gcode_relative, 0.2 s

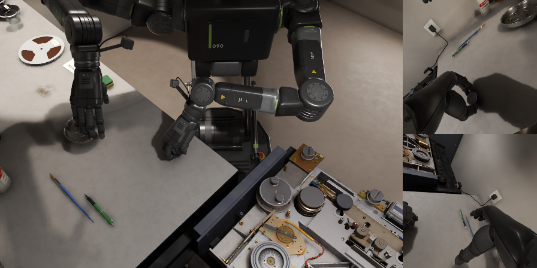R 448 -360 222, 0 0 -100, 100 0 0, 96, tips 15 -12 123, 21 106 124, 4 106 125, -13 107 122, -28 104 102. L 419 -179 21, 0 0 -100, -71 71 0, 26, tips 15 -26 124, 24 -66 125, 7 -66 126, -10 -43 56, -22 -42 51. Camera 1038 -103 932, -60 0 -80, 1 100 -1

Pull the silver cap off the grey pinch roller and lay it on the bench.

T2 G91 G1 X0.4 Y0.0 Z-4.7 A0.0 B0.0 C0.0 S10.2
